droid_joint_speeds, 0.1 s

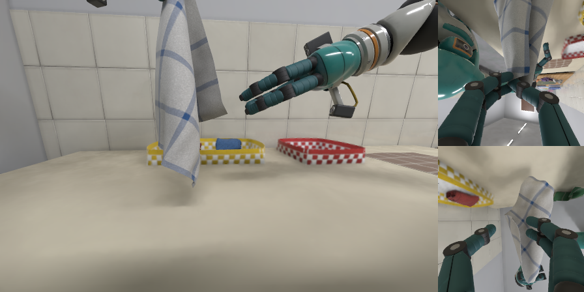R joints 73 90 -42 132 119 -26 -119, 449 -78 953, 24 88 -42, -96 27 1, 49, tips 0 -34 146, 12 32 147, -12 33 147. L joints 106 64 -36 98 -43 88 47, 421 56 1101, -34 -71 -62, 90 -43 0, 0, tips 0 5 143, 12 -4 145, -12 -5 145. Torso joints 358. Base. Head -3 12. Camera 185 -5 933, 98 -5 -21, -5 -100 0

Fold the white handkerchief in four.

[0.41, -0.13, -0.39, 0.12, -0.88, 0.08, 0.91, 0.65, 0.000, 0.035, -0.010, 0.000, -0.021, -0.010, 0.000, -0.041, -0.010, 0.00, 0.00, 0.00, 0.00, 0.00, 0.00, 0.00, 1.00, 0.000, 0.000, 0.000, 0.000, 0.000, 0.000, 0.000, 0.000, 0.000, 0.000, 0.000, 0.000, 0.00, 0.00, 0.00]
